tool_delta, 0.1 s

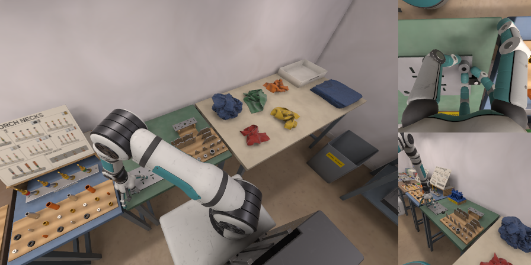R -375 910 312, 0 100 1, -90 0 44, 29, tips 0 -25 145, 89 -29 145, 13 17 146, -12 17 146, -89 -29 145. Base. Camera 1733, 0 79 62, 100 0 0

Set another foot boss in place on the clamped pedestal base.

R497497487500500500499t500502500i505499497m501501500r500501500l495499497 B500500500
